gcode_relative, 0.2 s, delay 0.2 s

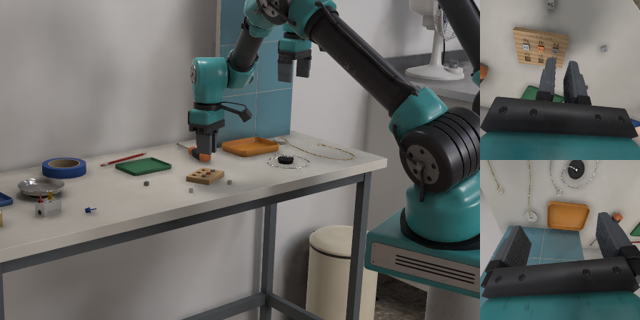R 636 -337 242, 0 0 -100, 0 100 0, 94. L 689 9 93, -1 1 -100, -12 99 1, 16. Camera -407 1624 622, 50 -82 -27, -85 -53 4

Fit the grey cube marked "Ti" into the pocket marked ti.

T2 G91 G1 X0.5 Y-1.9 Z-12.4 A0.1 B0.1 C0.6 S15.6
